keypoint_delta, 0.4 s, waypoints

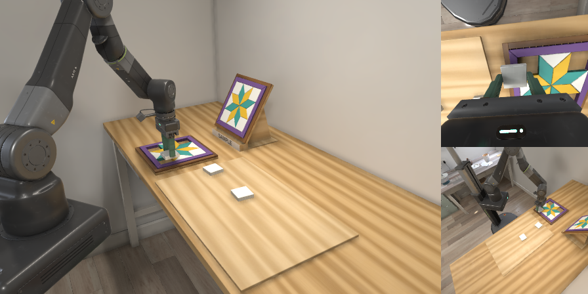R -207 510 1146, 0 100 -1, -48 1 88, 53. Base. Camera 584, -1 40 92, 100 4 0

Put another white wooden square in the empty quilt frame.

R476518529495500511503499493 B500500500
